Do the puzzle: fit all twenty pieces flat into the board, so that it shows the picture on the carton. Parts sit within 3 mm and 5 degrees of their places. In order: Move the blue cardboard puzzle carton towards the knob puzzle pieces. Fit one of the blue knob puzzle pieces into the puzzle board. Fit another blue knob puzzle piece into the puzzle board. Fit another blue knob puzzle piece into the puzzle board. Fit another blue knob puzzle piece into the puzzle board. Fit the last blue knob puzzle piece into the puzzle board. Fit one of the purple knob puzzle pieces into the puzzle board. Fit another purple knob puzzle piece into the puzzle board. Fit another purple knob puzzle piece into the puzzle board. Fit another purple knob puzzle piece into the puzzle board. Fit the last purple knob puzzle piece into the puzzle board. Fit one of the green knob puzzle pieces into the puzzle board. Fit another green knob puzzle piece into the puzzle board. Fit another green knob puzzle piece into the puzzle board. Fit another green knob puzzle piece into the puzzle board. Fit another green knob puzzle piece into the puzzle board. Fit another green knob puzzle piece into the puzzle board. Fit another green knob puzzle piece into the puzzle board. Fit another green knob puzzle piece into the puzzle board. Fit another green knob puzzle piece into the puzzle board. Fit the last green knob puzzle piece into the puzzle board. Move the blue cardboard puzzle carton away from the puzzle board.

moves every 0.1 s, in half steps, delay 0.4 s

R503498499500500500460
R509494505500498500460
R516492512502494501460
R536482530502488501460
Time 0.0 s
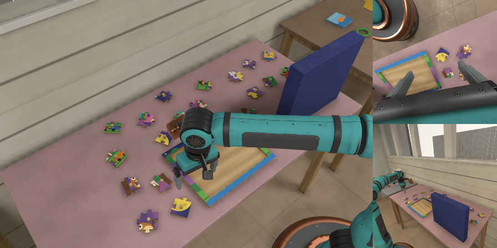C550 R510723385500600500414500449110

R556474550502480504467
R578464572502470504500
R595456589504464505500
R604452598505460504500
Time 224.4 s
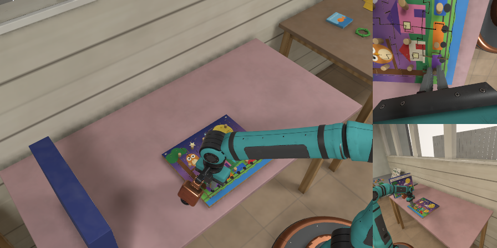C550 R525770406500600500582500443010

hold
R502498499
hold
hold
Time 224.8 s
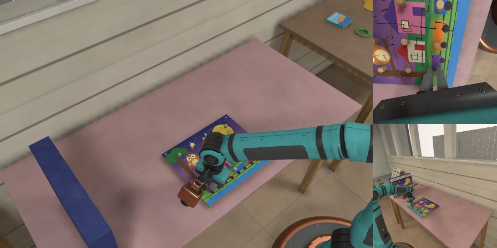C550 R525772406500600500582500443010

hold
hold
hold
R503498500500500500516
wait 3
R502492499
R499478498498502501500
R492458496498506501500
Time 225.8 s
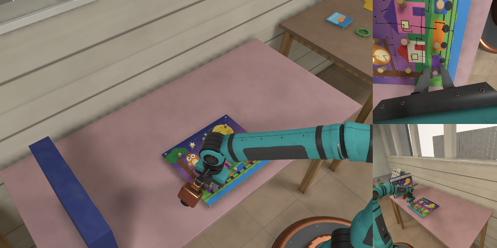C550 R525772406500600500582500443026

R478428489500514503500
R458408479500526503500
R429398466498540504500
R408398456495552504500
R395400450496560504500
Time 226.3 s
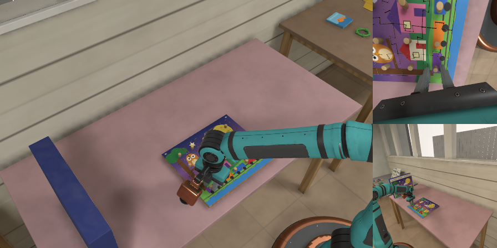C550 R524768406500600500581500441026

R392398449495562506500
R392396449495562506500
R392394450496562510500
R391394450497562510500
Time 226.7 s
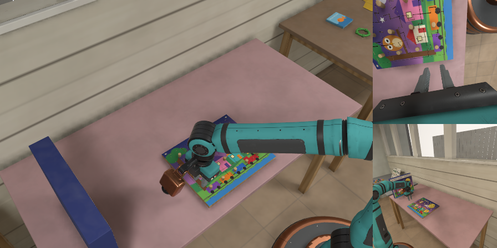C550 R513752400498600499565500424026

R389396449498562510500
R388396448497562510500
R388398449498562508500
R389398450499562508500
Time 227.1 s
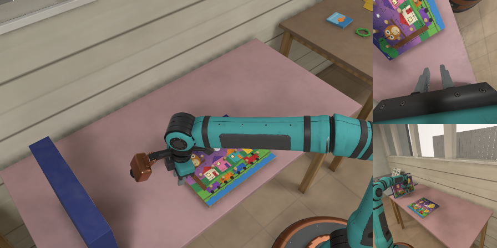C550 R495736392494600498535500406026

R389398452502562510500
R390396452503562510500
R391396453502562510500
R390398452502562508500
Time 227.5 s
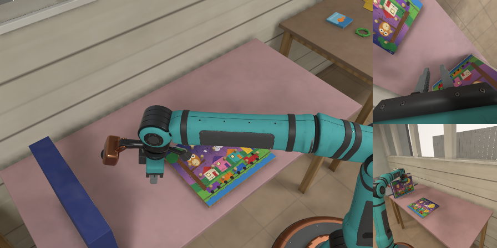C550 R476719384489599500500500400026

R394408454503560508540
R404428455503554505540
R415448457503546505540
R425464462502538503534
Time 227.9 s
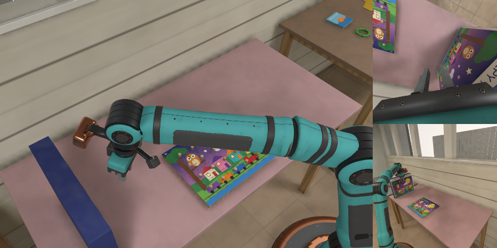C550 R458702376485599506465500406026

R430476464503534503500
R432488464501530501500
R436496467501528501500
R446502473503522500500
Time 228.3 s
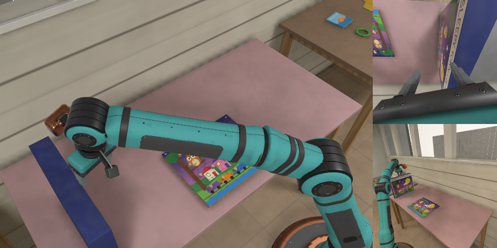C550 R442691369485598511438500421086

R461504478502518501500
R480502487
hold
hold
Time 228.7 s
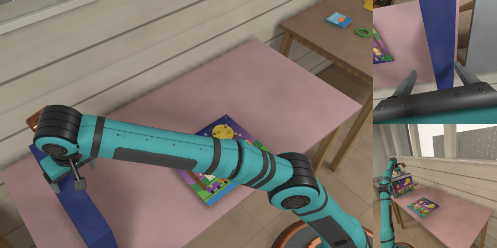C550 R430689363486598515425500433092

hold
R502504501
R502510501
R500524503
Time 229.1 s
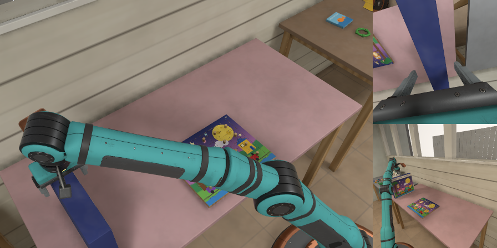C550 R426689361487598516421500438092

R498536506
R497548508
R496554509
R496552509500500500500
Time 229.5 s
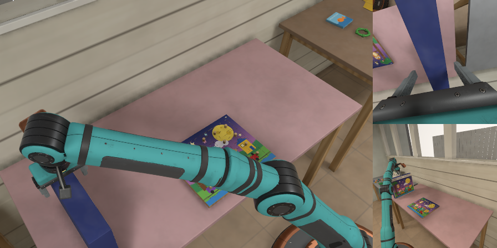C550 R426691361487598516422500438092

R497548508
R496538505
R498528503
hold
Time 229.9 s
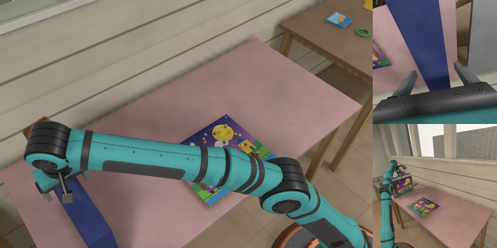C550 R425699363487598516422500438092

hold
hold
R503496500500500500460
R503496500500500500460
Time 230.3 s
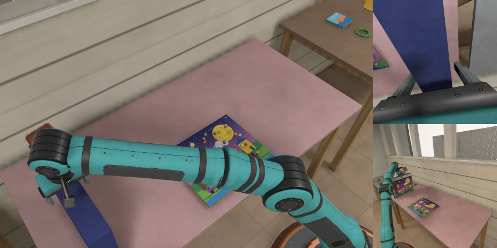C550 R424706364487598516422500438092

R503498500500500500460
R504498498500500500460
R504498498500500500490
R504498498500500500490
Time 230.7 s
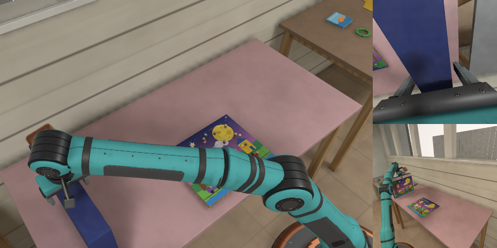C550 R424706364487598516422500438078

R503498500500500500490
hold
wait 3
R504490498
R506482499
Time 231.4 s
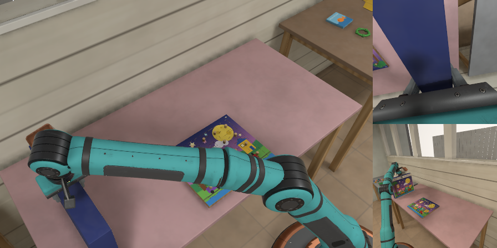C550 R424706364487598516422500438059

R509466501500498500500
R513452507
R523440512502496501500
R536434522500494500500
R555438533500488500500
R574446545499486502500
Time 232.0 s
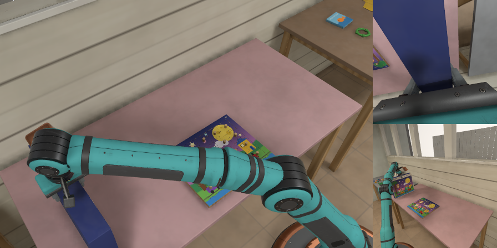C550 R424704364487598516422500438059

R587460555500482503500
R597472561502482501500
R598482563500480500500
R601488565500480500500
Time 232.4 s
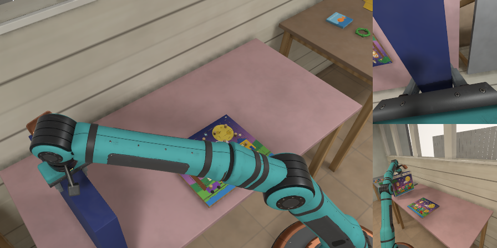C550 R429695367487598516424501435059

R602490565500480500500
R602490565500480500500
R602492564500480500500
R602492565500480500500
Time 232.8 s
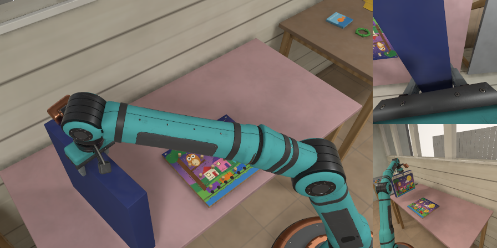C550 R443691377485598515431500427059

R602494564500480500500
R602492563500480500500
R600494563500480500500
R601494564500480500500
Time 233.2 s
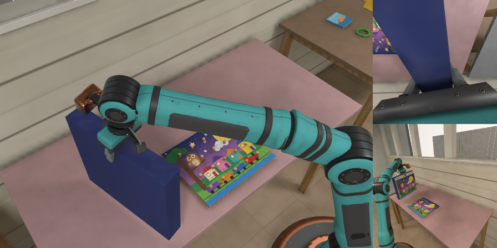C550 R459690387483598512440500420059

R603494565500480500500
R602494565502480499500
R599494564502480499500
R600496563502480499500
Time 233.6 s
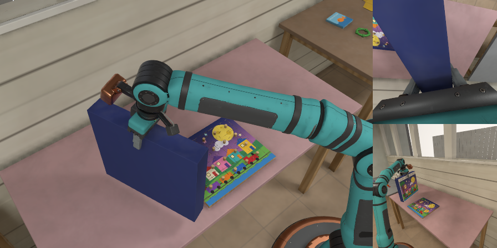C550 R475690398482598510450500413059

R602496564500480500500
R603496564500480500500
R602494565500480500500
R601496565500480500500
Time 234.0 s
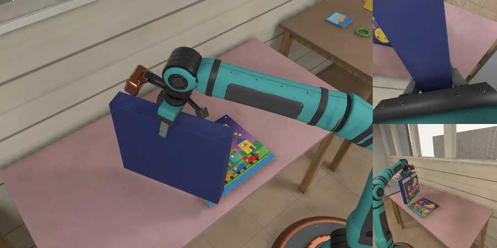C550 R491689409481598508461500408059

R600496563500480500500
R601496563500480500500
R602496563502480499500
R602496564502480500500
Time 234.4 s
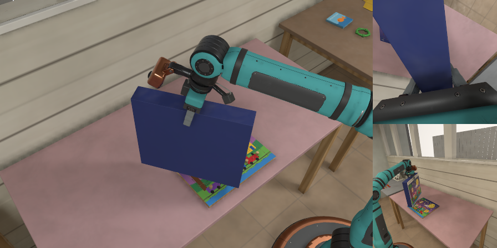C550 R507689420480598506472500404059

R601496565502480500500
R601494563500480500500
R600496564500480500500
R600496565500480500500
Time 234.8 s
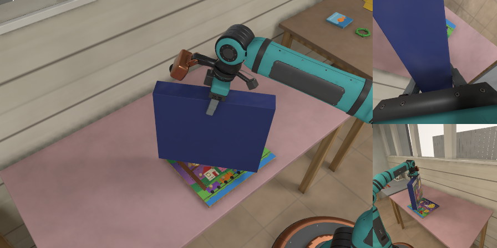C550 R524690430479598503484500401059

R602496563500480500500
R602496564500480500500
R600498563502480498500
R600496564502480498500
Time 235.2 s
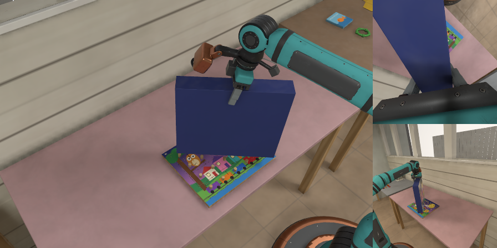C550 R540690441479598501496500400059

R600496563502480498500
R600496565500480500500
R600496564500480500500
R599496565500482500500
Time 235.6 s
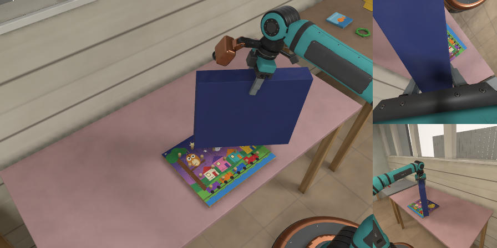C550 R556689452478598498508500400059

R599496564500482498500
R600498563500480498500
R599498564500480498500
R599498565500480498500
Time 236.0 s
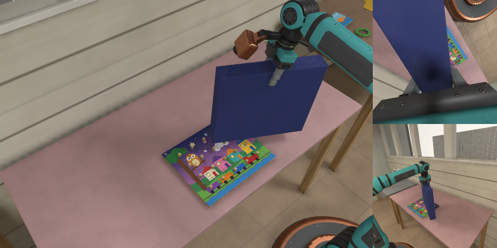C550 R572690463479598496520500402059

R598498565501480498500
R600498564501480498500
R599500563500480500500
R599500565500480500500
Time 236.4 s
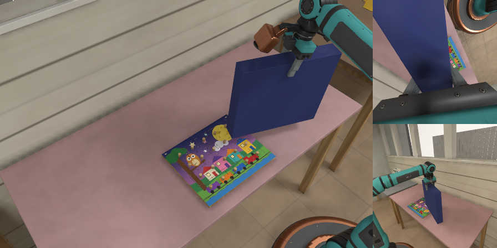C550 R588689473480598493531500405059

R599502564500480500500
R599504563501480498500
R597514562501482498500
R591522558501482498500
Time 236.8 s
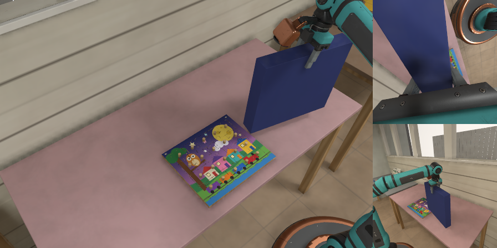C550 R605690484481598491542500409059

R578536553501484498500
R562544541499488497500
R541550528499492497500
R525550516
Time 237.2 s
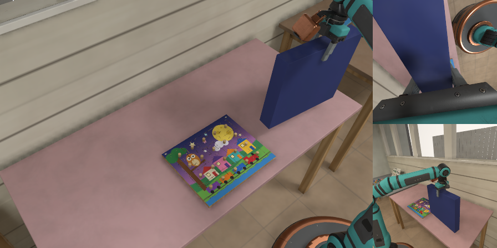C550 R621691494481598489552501415059

R513540506500498500500
R506528502
R501514498
hold
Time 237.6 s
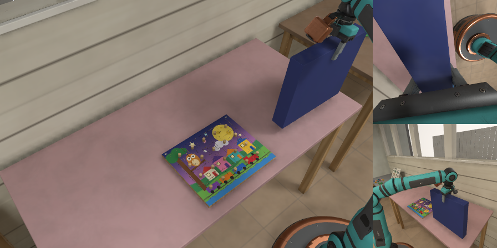C550 R632698502483598488559500419059

R499498497
hold
hold
hold
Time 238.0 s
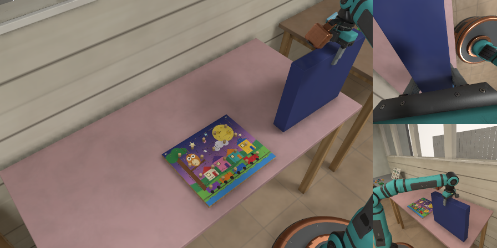C550 R634704503483598487560500420059

hold
R498496496
R496496495
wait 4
R499498497
